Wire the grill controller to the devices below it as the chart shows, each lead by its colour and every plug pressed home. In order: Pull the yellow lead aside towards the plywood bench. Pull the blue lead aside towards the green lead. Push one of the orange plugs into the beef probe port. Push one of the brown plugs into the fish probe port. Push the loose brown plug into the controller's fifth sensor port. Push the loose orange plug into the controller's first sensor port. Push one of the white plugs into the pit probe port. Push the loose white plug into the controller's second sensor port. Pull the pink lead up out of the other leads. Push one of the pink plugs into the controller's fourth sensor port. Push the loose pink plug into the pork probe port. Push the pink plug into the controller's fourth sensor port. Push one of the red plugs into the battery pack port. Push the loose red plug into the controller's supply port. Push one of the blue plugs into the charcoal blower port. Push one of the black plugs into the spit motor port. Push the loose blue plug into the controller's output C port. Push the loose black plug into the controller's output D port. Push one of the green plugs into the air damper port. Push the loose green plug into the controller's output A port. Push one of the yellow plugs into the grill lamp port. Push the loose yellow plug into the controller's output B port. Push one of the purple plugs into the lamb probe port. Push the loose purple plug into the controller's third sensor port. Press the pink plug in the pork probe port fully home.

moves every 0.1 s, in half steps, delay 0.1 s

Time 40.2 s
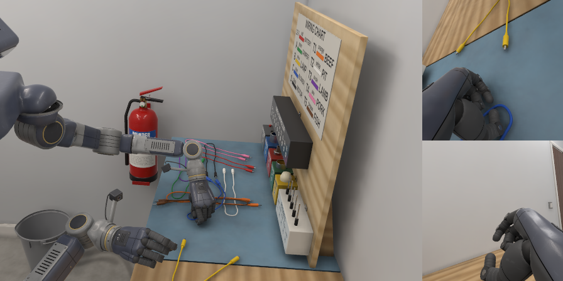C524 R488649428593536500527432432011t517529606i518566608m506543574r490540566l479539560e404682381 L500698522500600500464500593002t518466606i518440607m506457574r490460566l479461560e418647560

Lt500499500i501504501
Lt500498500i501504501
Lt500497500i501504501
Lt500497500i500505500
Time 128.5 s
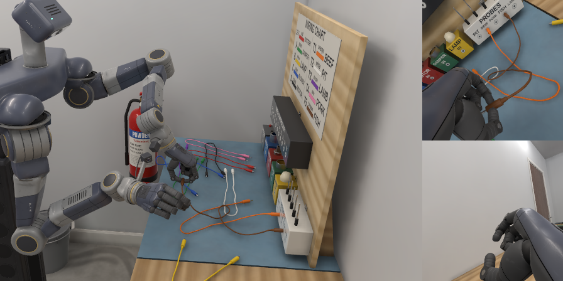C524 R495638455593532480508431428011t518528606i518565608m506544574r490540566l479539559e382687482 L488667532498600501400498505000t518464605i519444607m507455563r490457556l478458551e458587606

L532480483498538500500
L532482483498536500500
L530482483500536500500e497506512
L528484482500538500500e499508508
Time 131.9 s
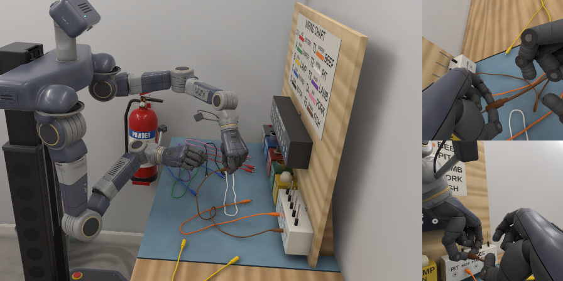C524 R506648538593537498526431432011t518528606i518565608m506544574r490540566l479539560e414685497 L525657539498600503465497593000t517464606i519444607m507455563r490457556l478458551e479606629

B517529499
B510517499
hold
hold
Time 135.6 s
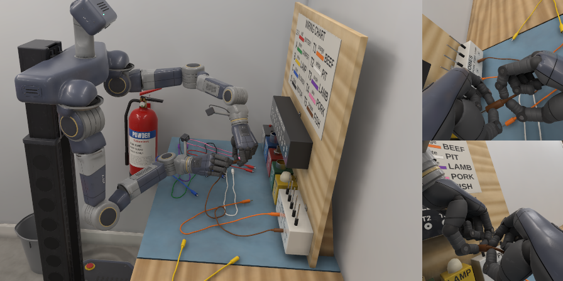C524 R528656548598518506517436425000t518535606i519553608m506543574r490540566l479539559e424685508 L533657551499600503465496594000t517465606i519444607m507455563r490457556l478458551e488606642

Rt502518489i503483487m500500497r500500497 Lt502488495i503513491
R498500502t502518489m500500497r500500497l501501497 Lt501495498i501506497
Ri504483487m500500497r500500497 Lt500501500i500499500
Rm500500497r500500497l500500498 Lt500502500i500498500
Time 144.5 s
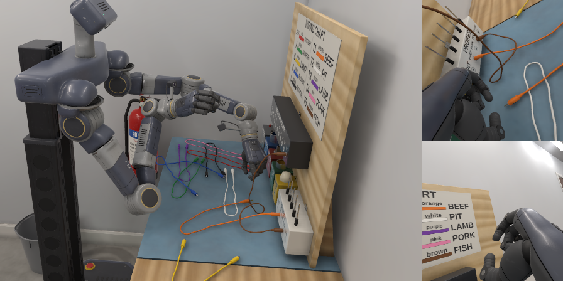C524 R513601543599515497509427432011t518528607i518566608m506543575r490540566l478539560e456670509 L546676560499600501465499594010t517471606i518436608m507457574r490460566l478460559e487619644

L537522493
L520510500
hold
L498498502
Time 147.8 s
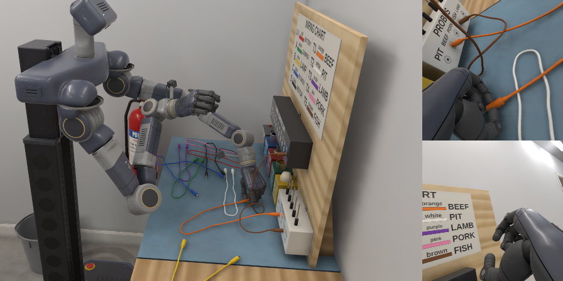C524 R513601543599515497509427432011t518528607i518566608m506543575r490540566l478539560e457670509 L545698553500600500461500592000t518464605i519444607m507456568r490460561l479460555e487631635

L498498500m500500497r500499497l500499498
L492490501
L486478501m500499498l500499498
L482464502i503515490m500499498r500499499
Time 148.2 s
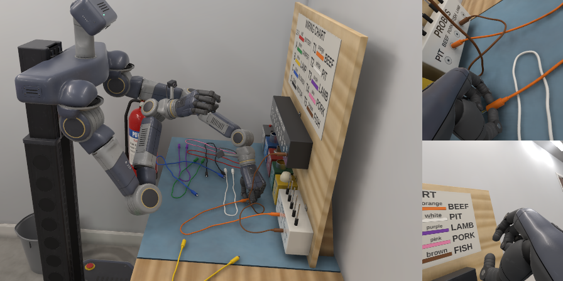C524 R513601543599515497509427432011t518528607i518566608m506543575r490540566l478539560e457670509 L545696553500600500461500592000t517464605i519444608m507456565r490459557l479459552e487631635

L476452504e502468524
L471440505e501460528
R496502502 L469430507500502500500r499499499e501456528
R498522504499500506500 L469420509
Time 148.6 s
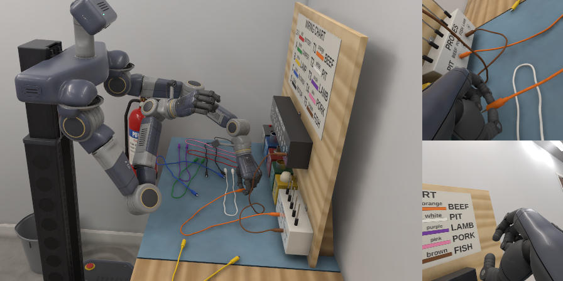C524 R513601543599515497509427432011t518528607i518566608m506543575r490540566l478539560e456670509 L540685554500600500461500592000t517464605i519444607m507455563r490459557l479458551e487624641

R497548508501498510500 L473412514502502500500
R497574514501498512500e448532493 L477412514
R499596516501500512500e431538490 L481420510502502502500
R498610518501500512500e417542490 L486432501504504502500
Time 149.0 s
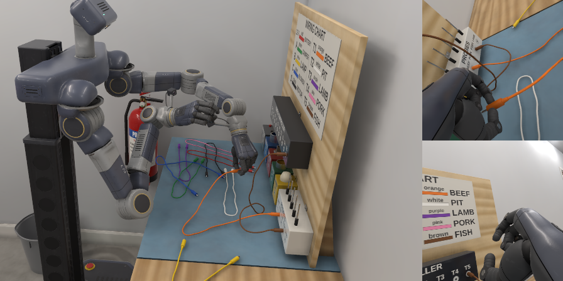C524 R513617546597523497515428432011t518528607i518566608m506543575r490540566l478539560e446677508 L534665557500600501462499593000t517464605i519444607m507455563r490458556l479458551e486611648

R498616518501498512500e412538496 L489444491
R498610518501498512500e420530501 L488464479
R499596516501498510500e431522506 L488484475502500502500
R499572512501498510500 L492496483
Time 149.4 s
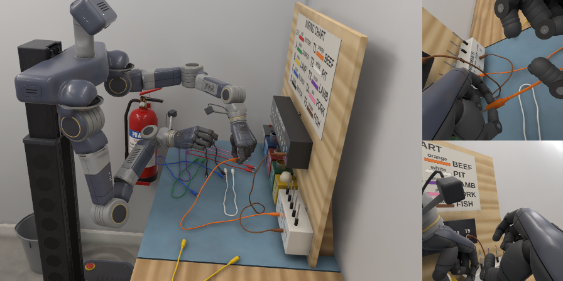C524 R513639550595530499521430432011t518528607i518566608m506543575r490540566l478539560e431683508 L532657554500600502463498593000t517464605i519444607m507455563r490458556l479458551e487606646

R499548508501498512500
R499524506 L498498500
hold
Lt503486493r500499500
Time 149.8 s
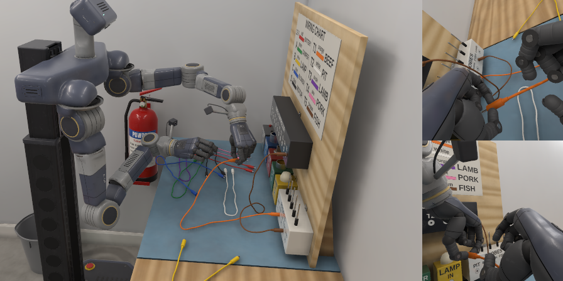C524 R513648551593536500526432432011t518528607i518566608m506543575r490540566l478539560e424685509 L532657553499600503463497593000t517464605i519444607m507455563r490458556l479458551e487606644

hold
R498500498
R506504499502500498500
R518510498504500496500
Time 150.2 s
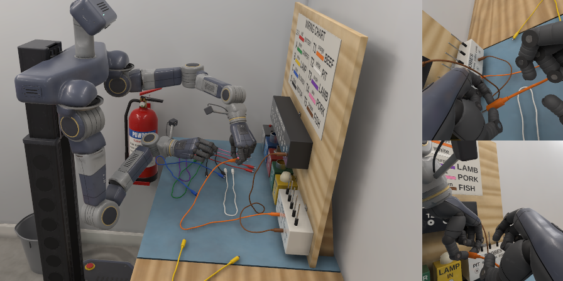C524 R513648551593536500526432432011t518528607i518566608m506543575r490540566l478539560e423685509 L532657553499600503463497593000t518464605i519444607m507455563r490457556l479458551e487606644

R530516499507500493500
R536518497511500491500
R536518497509500493500e529490491
R534518497504500496500e527490488
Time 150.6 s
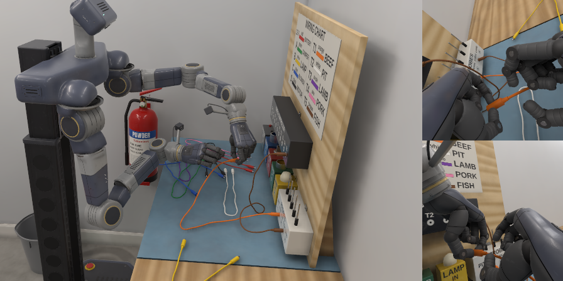C524 R521652551595531502523435427011t518528607i518566608m506543575r490540566l478539560e426684508 L532657553499600503463497593000t518464605i519444607m507455563r490457556l479458551e487606644

R527516494502500498500e517494494
R516510496e508498497
R506504497e506498497
hold
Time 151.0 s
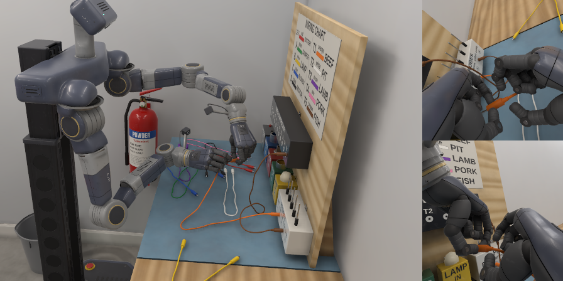C524 R526655550595530502522436427011t518528607i518566608m506543574r490540566l478539560e430683507 L532657553499600503463497593000t518464605i519444607m507455563r490457556l479458551e487606644

R498500500
Rt500504500i500496500
Rt500505500i500495500
Ri500495500
Ri501495500
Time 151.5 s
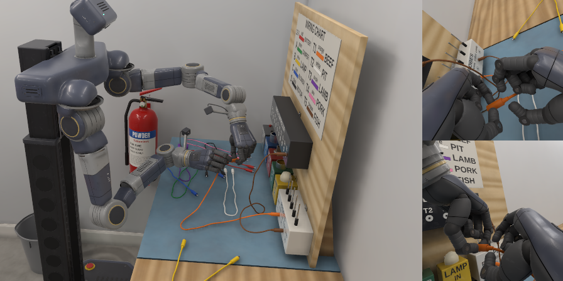C524 R526655550595530502522436427007t518531607i518563608m506543574r490540566l478539560e430683507 L532657553499600503463497593000t518464605i519444607m507455563r490457556l479458551e487606644

Rt500501500i501495500
Rt500502500i501494500
Rt500503500i500494500
Rt500503500i500494500
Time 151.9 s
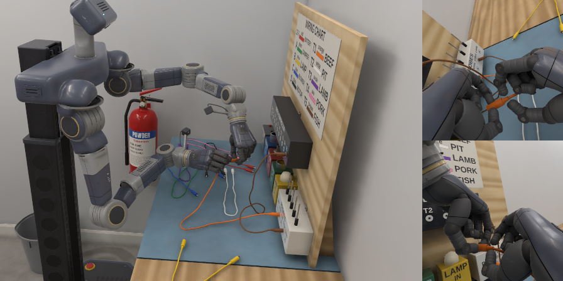C524 R526655550595530502522436427001t518534607i519557608m506543574r490540566l478539560e430683507 L532657553499600503463497593000t518464605i519444607m507455563r490457556l479458551e487606644

Rt500503500i501495499
Rt500502498i501496497
Rt501509494i502490493m500500498r500501498l501500498
Rt502516490i503484488m500500497r500500497l501500497
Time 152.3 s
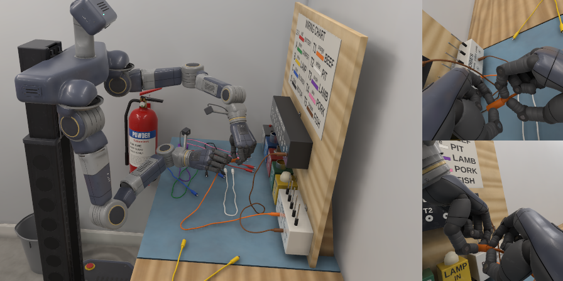C524 R526655550595530502522436427000t518536607i519553609m506543574r490540566l478539560e430683507 L532657553499600503463497593000t518464606i519444607m507455563r490457556l479458551e487606644

Rt502518489i504482487m500500497r500500497 Lt502490495i502512492
Rt502514492i503485490m500500497r500500497l501500497 Lt501496499i501504498
Rt501510495i502489493m500500497r500500497 Lt500501500i500499500
Rt501509495i502490494m500500497r500500497l500500498 Lt499502500i499498500
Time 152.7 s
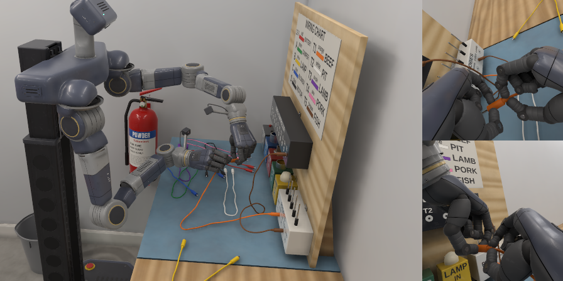C524 R526655550595530502522436427000t517536606i519553609m506543571r490540562l479539557e430683507 L532657553499600503463497593000t518465606i520444608m507455563r490457556l479458551e487606644

Rm500500497r500501497l500500498 Lt500503500i499497499
Rm500500497l500500498 Lt500504500i499496499
Rm500500497r500501497l500501498 Lt500505500i499494500m500501505r500501502l500502504
Lm500500506r500502506l500501503
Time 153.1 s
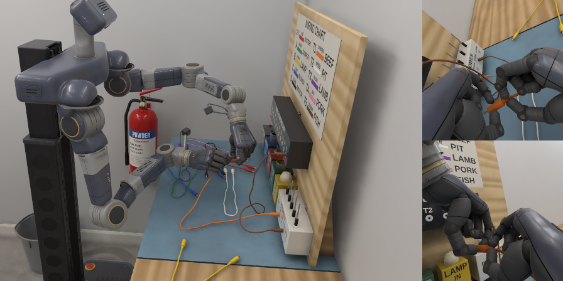C524 R526655550595530502522436427000t518536606i520552609m506544566r490541558l479539553e430683507 L532657553499600503463497593007t518470607i518439607m507456563r490457556l479458551e487606644

R498498500m500500497r500501498l500501498 L498496502t499500500m500500506r500501505l500502506
L498478502t500499500m499500506
R498498502 L498456504t500499500m499501505r500500502l501501504
R501490510500502500500m500501499r499502499l500501499 L497436510r500500502e496466502
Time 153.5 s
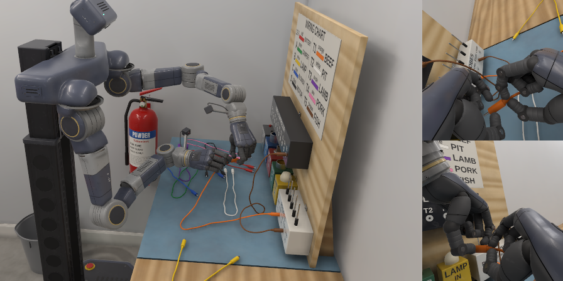C524 R526655550595530502522436427000t517536606i520552609m506544563r490542556l478541551e430683507 L532655553499600503463497593010t517471607i518436608m506456571r490459562l478461557e487605644

R504480522500504500500 L498420518r500500502e491458507
R510468539498508498500 L500408524r500500502l500500501e491460505
R519458554498514498500 L499406530e489460507
R532446567498520498500 L499404532e487458507
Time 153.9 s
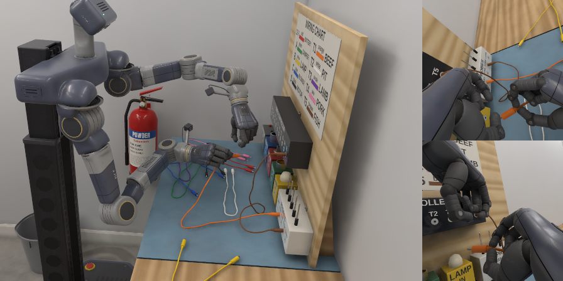C524 R528651554596529499519435426000t517536606i520552609m506545562r490543555l478542551e440680509 L532638556499600503463497593010t518471607i518436608m506457574r490459564l479461559e485597646

R543442572496524498500t501510495i501489493 L499404534r500501501e488460503
R556448565496528498500t501512494i502488492e574434609 L499406536e488462503
R565458552496532498500t502515491i502485489e554432611 L499410536
R567474534496530498500t502517490i502484488e541428594 L497414534e495482493
